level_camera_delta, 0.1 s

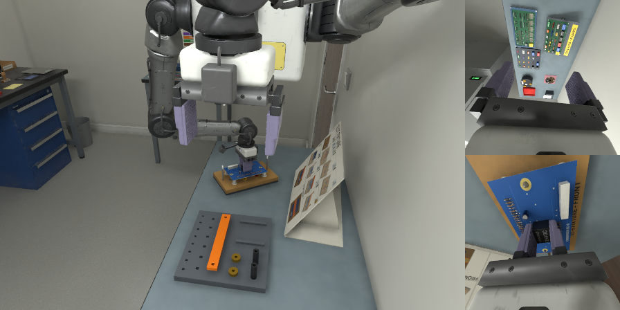R 56 708 1142, 0 100 0, -40 0 91, 25. L -4 173 351, 0 100 0, 97 0 -24, 94. Base. Camera 779, 0 50 87, 100 0 0

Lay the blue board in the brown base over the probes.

R500500500500500500510 L500500500 B500500500
